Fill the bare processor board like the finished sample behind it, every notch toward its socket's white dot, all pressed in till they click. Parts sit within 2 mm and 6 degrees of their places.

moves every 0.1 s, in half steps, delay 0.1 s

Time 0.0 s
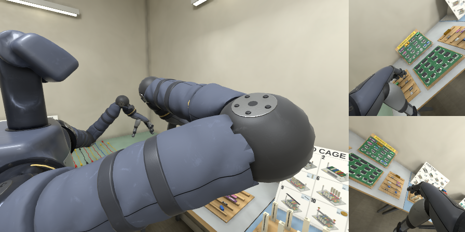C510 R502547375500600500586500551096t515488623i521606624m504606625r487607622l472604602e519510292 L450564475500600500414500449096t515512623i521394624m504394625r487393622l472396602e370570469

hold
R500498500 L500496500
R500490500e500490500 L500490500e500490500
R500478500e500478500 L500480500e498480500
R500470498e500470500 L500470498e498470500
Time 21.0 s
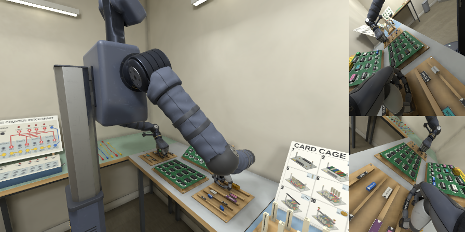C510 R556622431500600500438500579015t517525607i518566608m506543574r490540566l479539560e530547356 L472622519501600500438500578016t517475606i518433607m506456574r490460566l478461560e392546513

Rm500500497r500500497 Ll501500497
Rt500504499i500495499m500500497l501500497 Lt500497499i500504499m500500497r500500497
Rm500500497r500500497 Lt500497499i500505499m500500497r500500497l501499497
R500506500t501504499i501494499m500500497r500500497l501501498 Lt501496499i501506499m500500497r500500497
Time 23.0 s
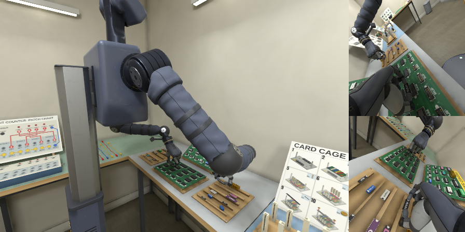C510 R556617430500600500438500578015t517525607i517566608m506545563r490542556l478541551e531546353 L494616470500600500438500578015t517474607i517434608m506454562r490457556l478458551e403558499

L498516500
L500508502
L500504502
hold
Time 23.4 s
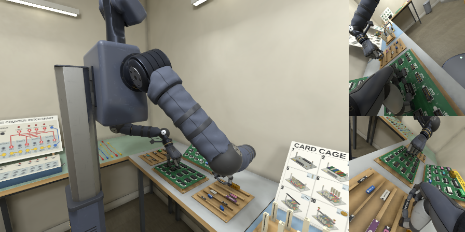C510 R556617430500600500438500578015t517525607i517566608m506545563r490542556l478541551e531546353 L494618470500600500438500578015t517474607i517434608m506454562r490457556l478458551e403558498

hold
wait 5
L498502500500502500500
L498504500t499494497
L498504500500502500500
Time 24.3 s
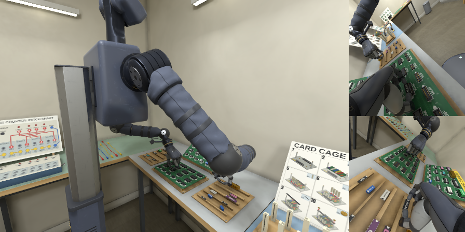C510 R556617430500600500438500578015t517525607i517566608m506545563r490542556l478541551e531546353 L493619470500600500438500579015t517474607i517434608m506454562r490457556l478458551e403558498

L500506500
L500506500
L500506500t499495498i501506498
L500502500t500498499i501502499
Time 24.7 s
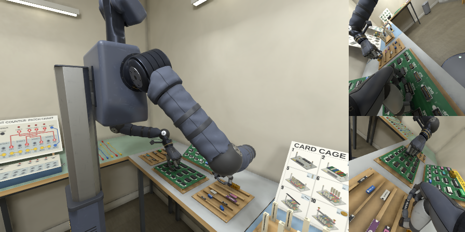C510 R556617430500600500438500578015t517525607i517566608m506545563r490542556l478541551e531546353 L493620470500600500439500579015t517474607i517433608m506454562r490457556l478458551e404558498

L500500500t500501500i500499500
L500496500t500503500i500498500
Rt499506497r500501500 L500492500t500498499i500501499m500502512r500503510l501503509
L500490502t500495499i500504499m500502511r500503509l501503508
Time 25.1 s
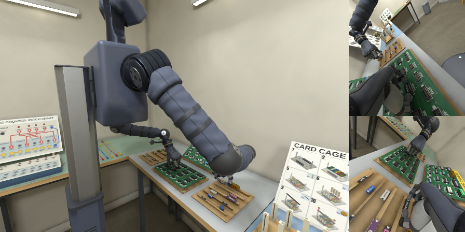C510 R556617431500600500438500578015t517525607i517566608m506545563r490542556l478541551e531546353 L493619470500600500439500579017t517476607i517432608m506455564r490458557l478459552e404558498

L498492502t501492498i501507498m500501506r500501505l501501504
L498498502t500496500i500504500m500500503r500500504l500500503
L498502504i500504501
Li500503501
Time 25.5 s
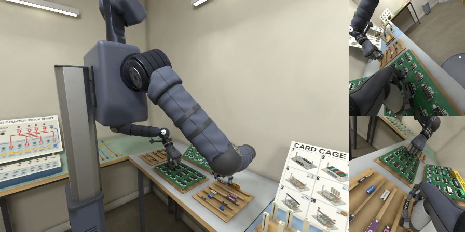C510 R556617430500600500438500578015t517526607i517566608m506545563r490543556l478541551e531546353 L493618470500600500439500579007t517469606i518438607m506457573r490460565l478461559e403558499

L500502502t500498500
L500506502t500497500
L500512500t500498500
L500516500t501499499i501503499r500500499l501500499
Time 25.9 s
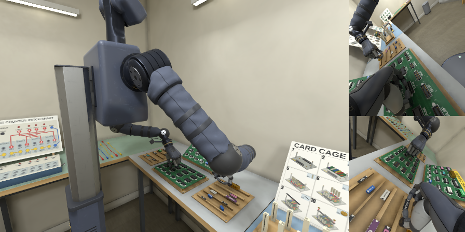C510 R556617430500600500438500578015t517526607i517566608m506545563r490543556l478541551e531546353 L493619471500600500439500579003t517467606i518441607m506457574r490460566l478461560e403558499

L498522500t501497498i501504499m500500497r500500497l501500497
L496528500t501495498i501505499
L494534502m500500497r500500497
Li500503501m500500497r500500497l501500497
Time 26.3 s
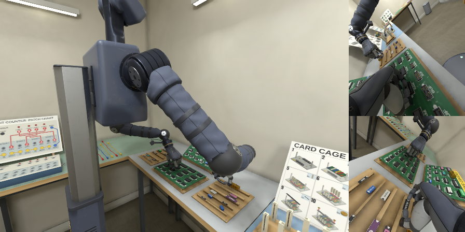C510 R556617430500600500438500578015t517526607i517566608m506545563r490543556l478541551e531546353 L494620470502600500439501579000t518464602i520445603m506457571r490460563l479461557e404558498

L490530506m500500497
Lm500500497r500500497
Lt500499502m500500497r500500497l500500498
R500500504 L490526508
R494498506 L490514508t500501503i499499504m500500501r500499500l500499500
